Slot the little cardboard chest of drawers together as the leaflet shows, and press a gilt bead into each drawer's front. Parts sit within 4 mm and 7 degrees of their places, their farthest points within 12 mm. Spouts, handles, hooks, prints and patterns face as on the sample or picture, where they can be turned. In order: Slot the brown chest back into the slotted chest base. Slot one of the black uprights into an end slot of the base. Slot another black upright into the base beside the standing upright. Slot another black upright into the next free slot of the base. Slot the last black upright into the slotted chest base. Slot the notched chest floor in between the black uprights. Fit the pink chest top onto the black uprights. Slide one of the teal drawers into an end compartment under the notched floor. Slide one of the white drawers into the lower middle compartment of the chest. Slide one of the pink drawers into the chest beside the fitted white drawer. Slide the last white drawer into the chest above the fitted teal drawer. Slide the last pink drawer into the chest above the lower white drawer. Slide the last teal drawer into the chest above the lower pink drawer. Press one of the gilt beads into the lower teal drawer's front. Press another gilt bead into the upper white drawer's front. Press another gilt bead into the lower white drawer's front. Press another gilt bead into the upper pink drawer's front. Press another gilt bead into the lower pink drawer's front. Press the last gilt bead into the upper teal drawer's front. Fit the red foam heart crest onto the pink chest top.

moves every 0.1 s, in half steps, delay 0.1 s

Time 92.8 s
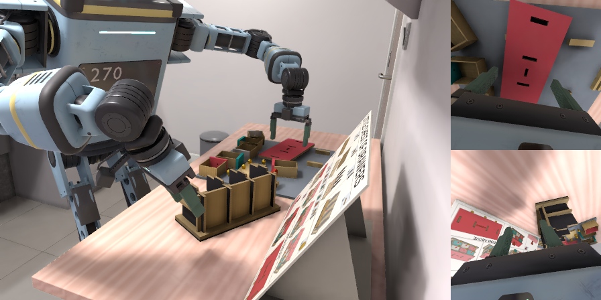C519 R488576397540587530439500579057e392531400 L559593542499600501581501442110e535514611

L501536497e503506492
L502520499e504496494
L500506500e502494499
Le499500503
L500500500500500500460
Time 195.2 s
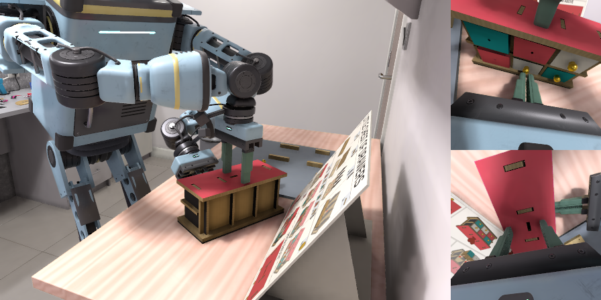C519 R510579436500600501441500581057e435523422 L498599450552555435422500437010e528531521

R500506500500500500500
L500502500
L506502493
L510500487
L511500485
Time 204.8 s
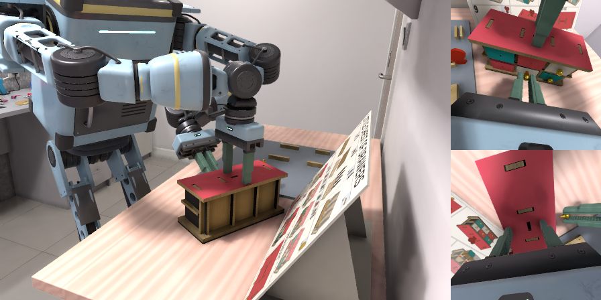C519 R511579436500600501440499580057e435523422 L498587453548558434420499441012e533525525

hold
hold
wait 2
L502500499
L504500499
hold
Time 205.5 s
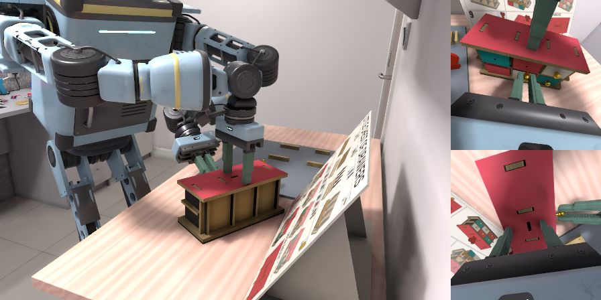C519 R511579436500600501440499580057e435523422 L498588451549555432419500441012e532526524

L502502499
hold
hold
L506500493
L513498489
L514498486
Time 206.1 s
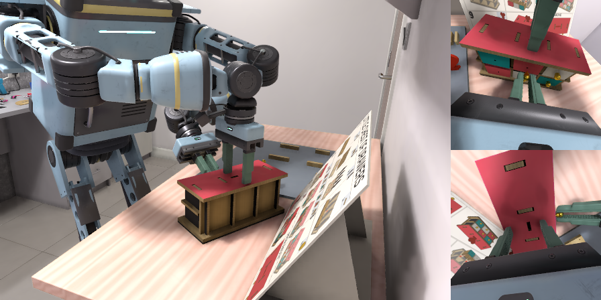C519 R511579436500600501440499580057e435523422 L499588450549555432419500441012e532525524

L512500487
hold
hold
hold
R501512497500502500500 L505500496
R501516497 L506500493
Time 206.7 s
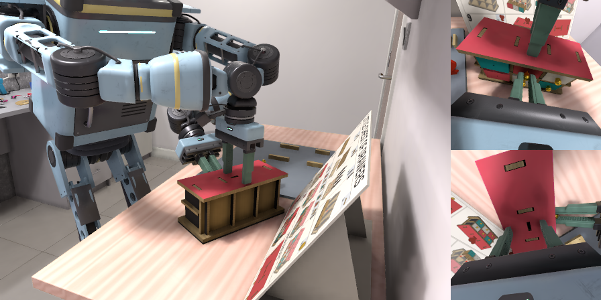C519 R511579435500600501441499580057e435523422 L501587449549555432419500441012e532525525

R498522501501500502500 L510502487
R495526504503500503500 L516502481
R493530509504500505500 L519500473500500500500
R490532513507500506500 L524500469
L523498472497500499500
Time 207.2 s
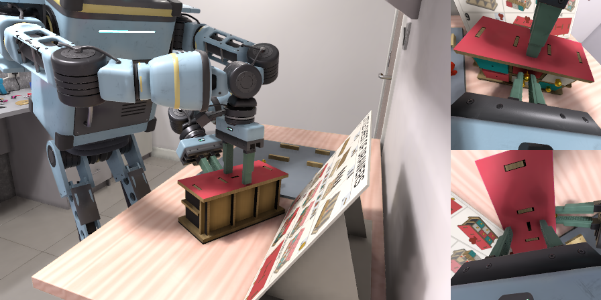C519 R511579435500600501441499581057e435523422 L501588447548556433419500442013e532524524

hold
R493530509504500505500 L513492489
R495526504503500503500 L507492495
R498522501501500502500 L501494504
R501516497 L497494510
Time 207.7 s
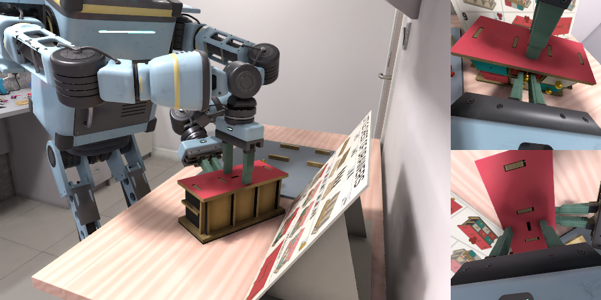C519 R511579435501600501441499581058e435523422 L502588446548556432419500442012e532524525

R500512496500500500500 L492496512
R500508496 L492500512
L496502506
hold
R501506497
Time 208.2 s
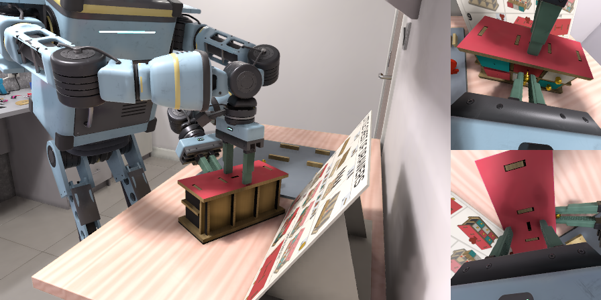C519 R511579435500600501441499581057e435523422 L500588449549555432419500442012e533525525

hold
hold
hold
L499502498
L497502499
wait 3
L497500503
L494500507
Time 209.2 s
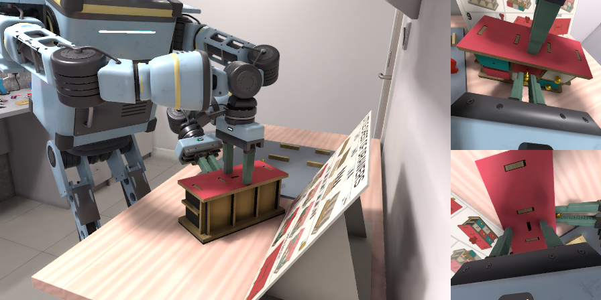C519 R511579435500600501441499581057e435523422 L500588449549555432419500442012e532525525

hold
hold
hold
L503500497500508500500
L506498493500514500500e513480510
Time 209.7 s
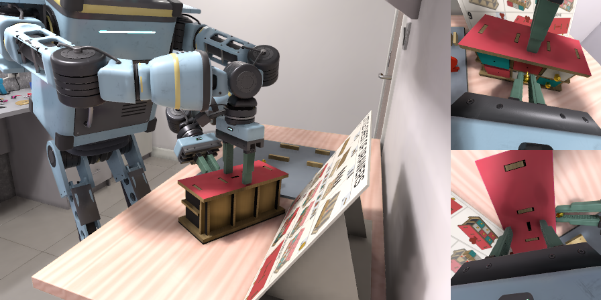C519 R511579435500600501441499581057e435523422 L499588450549555432419500442012e532526525

L508498493500514500500
L509500490500510500500
L509502490
L509500490
hold
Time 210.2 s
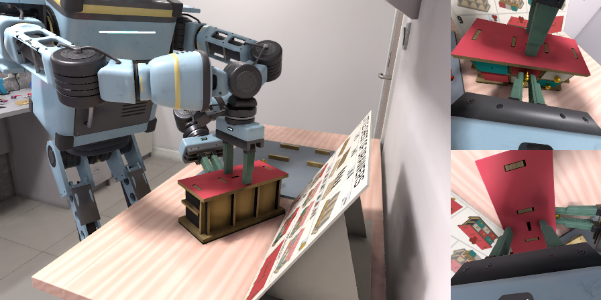C519 R511579435500600501441499581057e435523422 L501587448542555428414500450012e535522527

L501500497
hold
hold
L500502500500500500509
hold
L502500499500494500500
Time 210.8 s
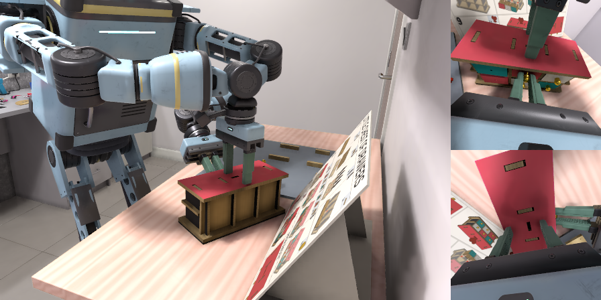C519 R511579435500600501441499581057e435523422 L501587447542555428414500450012e535522527

L502500499500490500509
L500500500500488500500
L500500500500490500500
L500502500500494500500
L502502499
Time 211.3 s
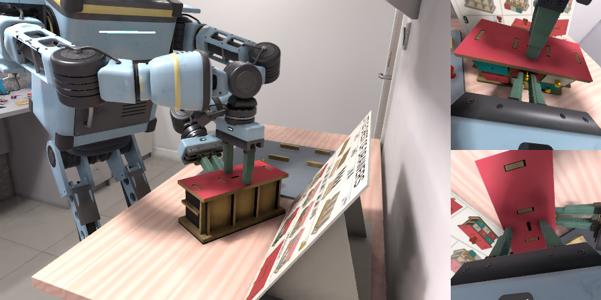C519 R511579435500600501441499581057e435523422 L501587447547555431418500443013e533524525

hold
hold
hold
L500500500500500500490
hold
hold
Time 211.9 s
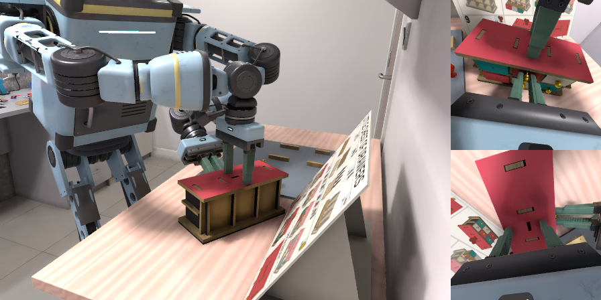C519 R511579435500600501441499581057e435523422 L502587447548555431418500442012e533524525

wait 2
R500506496 L503502497
R502506495 L504502494500500500510
L502500495500500500508
R502506495
hold
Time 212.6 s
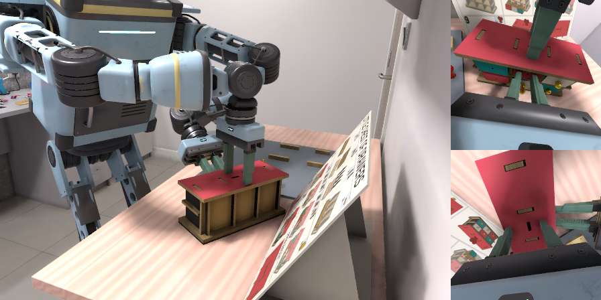C519 R511579435500600501441499581057e435523422 L502587447548554431418500442020e533524525

L500502500
L495502509
L488504518
L485504521
L486504518
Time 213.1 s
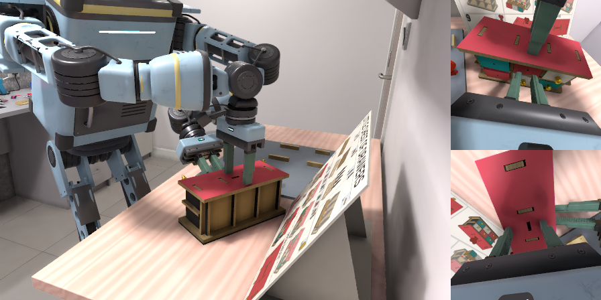C519 R511579435500600501441499581057e436523422 L500588449548555431418499443020e533524525

L491502510
hold
hold
L502500499503500501487
hold
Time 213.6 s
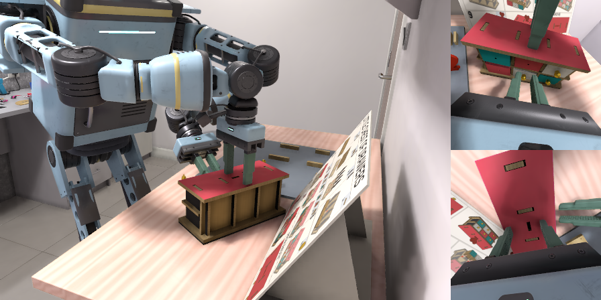C519 R511579435500600501441499581057e436523422 L498588451548555431418500443019e532526525

L502500499500500500500
hold
R501508497 L501502497
R501512497 L504500494
R501516497 L506500489
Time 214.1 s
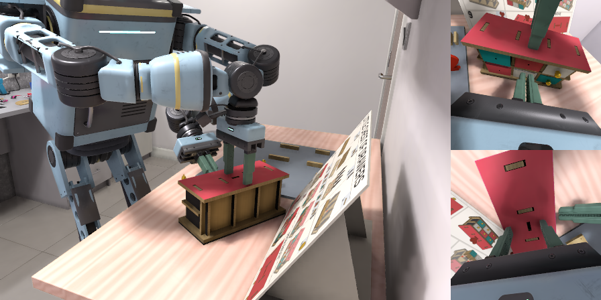C519 R511579435500600501441499581057e436523422 L499588451548555432418500442004e533525525

R498520501501502502500 L509502486
R497524503 L511502485
R494528507504500505500 L513500484
R491530510507500506500 L513500484
R490534513507500506500 L513500484
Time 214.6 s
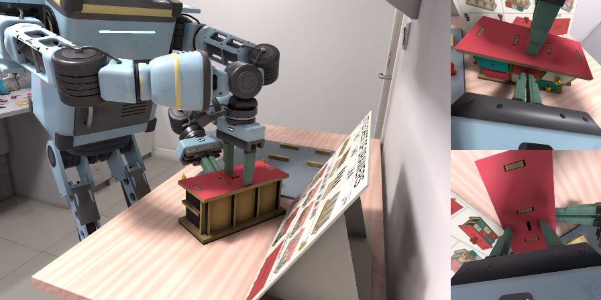C519 R511579435500600501441499581058e436523423 L501588447548555432418500442004e532525525

R489538515509500507500 L513500484e500492494
R489540515 L510500487e500492494
hold
hold
hold
R494530507506500504500 L504498499
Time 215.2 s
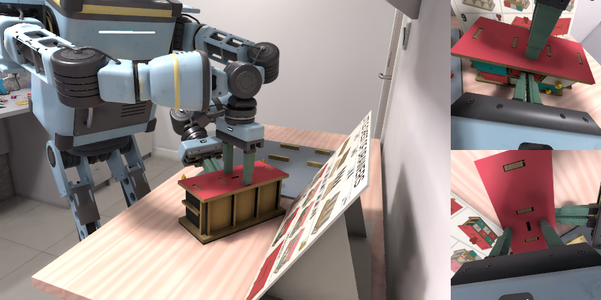C519 R511579435501600501442499581059e435523422 L502588446547556432418500443004e532524524

R500522500501500504500 L498498507
R501520497501500502500 L495500509
R502518495 L495500509
R502512495 L496500506
R502508495 L497502508
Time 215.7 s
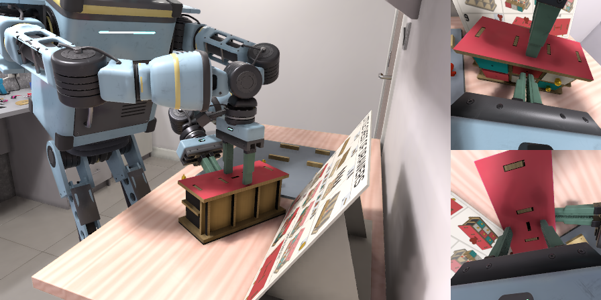C519 R511579435500600501442499581059e436523422 L501588448548555432418500443004e533524524

L489502515
L483502522
R501508497 L490502517
hold
hold
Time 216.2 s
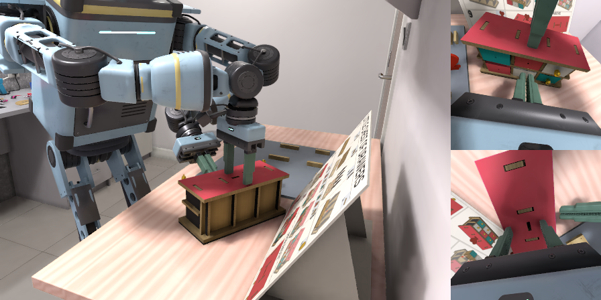C519 R511579435500600501442499581057e436523422 L498588452548555432418500443004e533525525

hold
L502500516509500505500
L508500536518500512520
L520504557530500522500
L529512574543500533500
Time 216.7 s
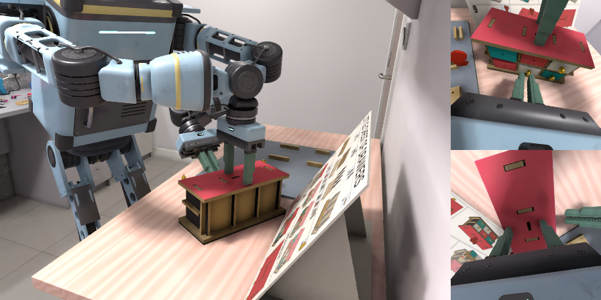C519 R511579435500600501442499581057e436523422 L499588457544564437418500443015e535523528

L535512583551500536500
L536512585553500537500
L536510585551498538500
L536510587551498538500
L536508587553500537500e513460549
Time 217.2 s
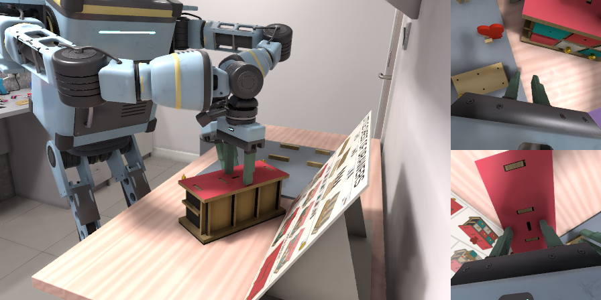C519 R511579435500600501442499581057e436523422 L509590480518595474418500442024e544509546

L536506585554500539500
L537504584552500540500
L538502586551500538500
L534500586551500536500
L531498578548500535500
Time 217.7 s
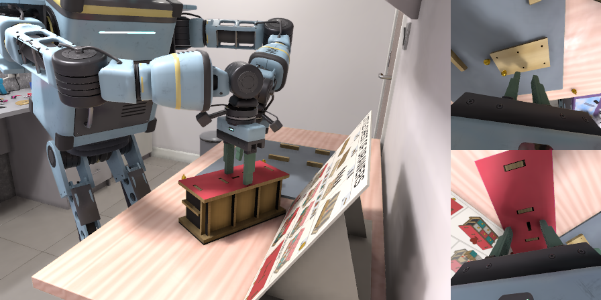C519 R511579435500600501442499581057e436523422 L518591503484596522418499442024e547505557

L525498559538500526500e499510496
L517498538526500518500e499506492
L509500518e500502494
hold
hold
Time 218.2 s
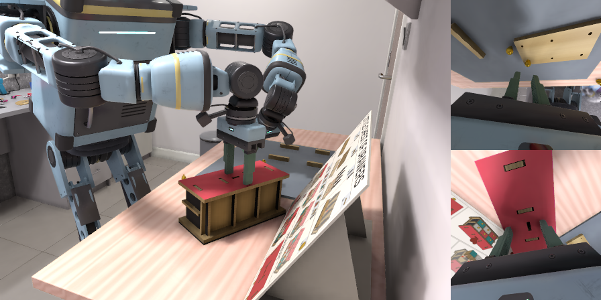C519 R511579435500600501442499581057e436523422 L523591514468584544419499442024e547507558

hold
L500518500
L500534500
L502540499
L501534497
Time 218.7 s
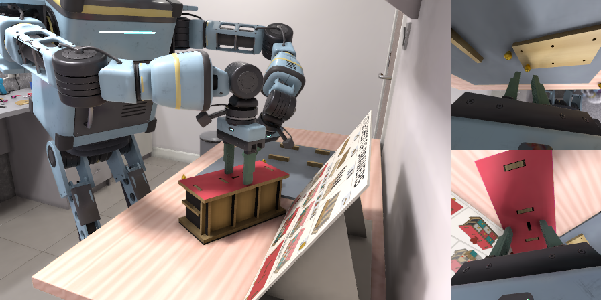C519 R511579435500600501442499581057e436523422 L523595514468584544419499442024e546509557

L501520497
L502508499
hold
L500500500500500500476
hold
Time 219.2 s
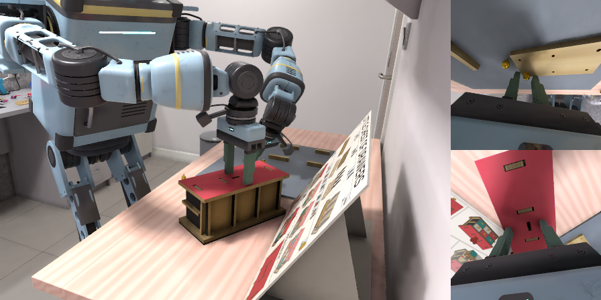C519 R511579435500600501442499581057e436523422 L523599514468584544419499442022e546512556

hold
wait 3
L500492500
L499482498
R503506497 L500470496
R502506495 L497464488494500496500e502474506
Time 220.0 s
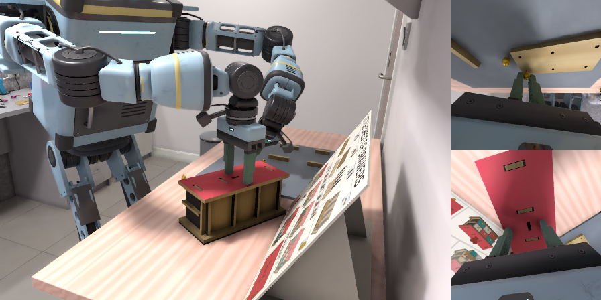C519 R511579435500600501442499581057e436523422 L523597514468584544418499442012e546511556

L484472459476500484500e501468504
L472484429460500470500
L467494412451500463500
L465500406446500461500
L465500404444500462500
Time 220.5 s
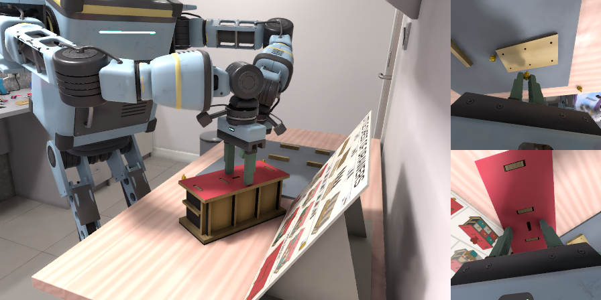C519 R511579434500600502441499581057e436523423 L518591501486597521418501442012e546504556

L465498404444502462500
L465498404446502461500
L465496404446500461500
L465494404444500462500
L465492406443500460500
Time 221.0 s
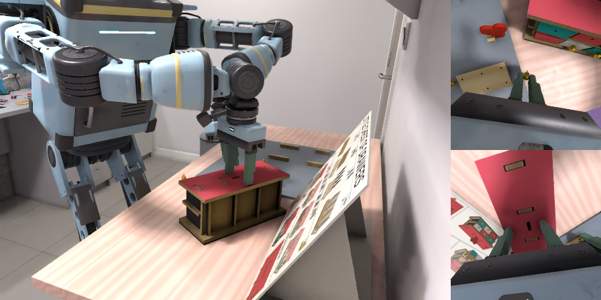C519 R511579434500600502441499581057e436523423 L508590476521593471418500443012e544507544

L465490411446500461500e460558419
L467488416449500464500e452556422
L478494433461500472500e458546441
R501508497 L492502454476498482500
L501504476
